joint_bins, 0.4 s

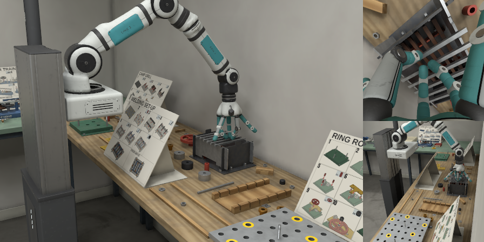R joints 8 51 89 -10 39 -94, 646 -107 130, 0 -11 -99, -5 99 -11, 16, tips 0 -16 147, 111 -36 131, 9 13 147, -10 13 147, -110 -35 132. Torso joints 865. Base. Camera -382 -1400 654, 50 82 -27, 86 -52 1

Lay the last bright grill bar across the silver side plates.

140 105 150 133 127 113 27 128 128 128 128 128 128 128 128 128 128 128 128 128 128 128 128 128 128 128
